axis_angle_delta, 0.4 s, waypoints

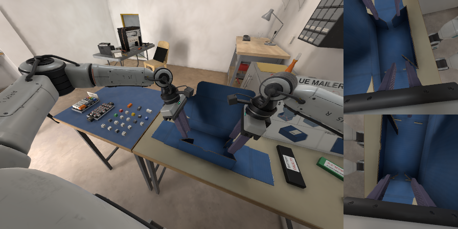R 490 -88 78, 0 8 -100, 100 -4 0, 67. L 474 104 75, 0 -41 -91, -100 4 -1, 30. Base. Camera 144 33 475, 68 29 -67, 40 -92 0

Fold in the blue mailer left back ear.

right position: -0.1 -0.2 -1.9; rotation: -0.81 0.34 -0.48 0.5; gripper: 6.8
left position: 7.3 7.4 0.7; rotation: 0.00 -0.86 0.51 3.3; gripper: 0.0
base: 0.0 0.0 0.0
